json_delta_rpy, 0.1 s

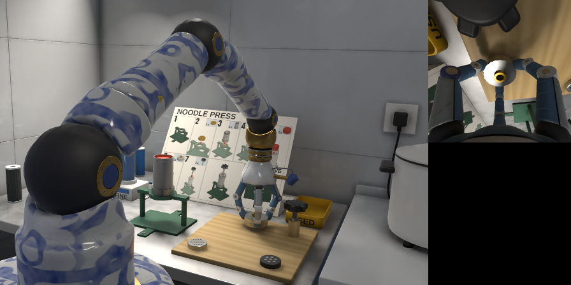R 641 -57 819, -1 0 -100, -76 65 0, 52, tips 0 -34 146, 30 17 146, -30 17 146. Base. Camera -317 -340 1202, 90 38 -19, 40 -92 4

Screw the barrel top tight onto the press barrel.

{"arm": {"position": {"x": -1.0, "y": 3.9, "z": 18.3}, "rotation": {"roll": 0.0, "pitch": 0.0, "yaw": 1.5}, "grip": 0.27}}
